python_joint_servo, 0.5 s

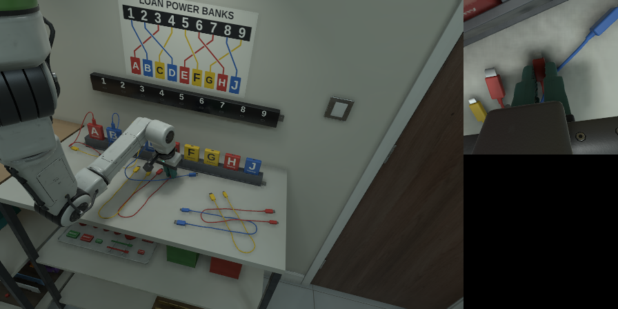R joints -59 14 68 103 -13 -94 -2, 774 -63 877, 25 -4 -97, -18 -98 0, 12. Torso joints 581. Base. Camera 53 -379 1549, 81 10 -58, 21 -97 13
arm.servo_j([-1.036, 0.251, 1.193, 1.806, -0.233, -1.633, -0.038])
arm.gripper.move(0.012)
torso.move(0.581)
base.move(0.000, 0.000, 0.000)

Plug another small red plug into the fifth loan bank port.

arm.servo_j([-1.137, 0.210, 1.265, 1.888, -0.199, -1.682, -0.009])
arm.gripper.move(0.000)
base.move(0.000, 0.000, 0.001)
